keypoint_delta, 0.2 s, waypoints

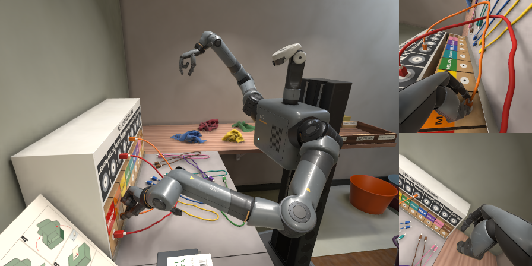R -75 66 1204, -13 99 -9, -98 -14 -14, 12, tips 17 26 124, 25 66 125, 6 44 75, -13 40 67. L -246 495 582, -67 74 -11, 34 17 -92, 0, tips 12 -36 123, 24 -58 126, 6 -45 63, -14 -43 56. Base. Camera 567, 0 33 94, 100 -1 0

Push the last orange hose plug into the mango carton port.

R500500500t500500500i501501499m500499500r500500500 L503499503499498496498497496t507475490i498528486m500500500r500501501
